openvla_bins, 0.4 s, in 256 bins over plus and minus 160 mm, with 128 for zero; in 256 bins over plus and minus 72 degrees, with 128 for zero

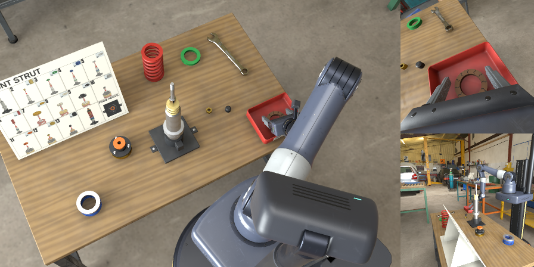R 279 -66 1722, -25 -34 90, 94 -29 15, 84. Base. Camera 1584, 4 -39 -92

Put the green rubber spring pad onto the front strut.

129 124 119 128 128 128 203 128 128 128
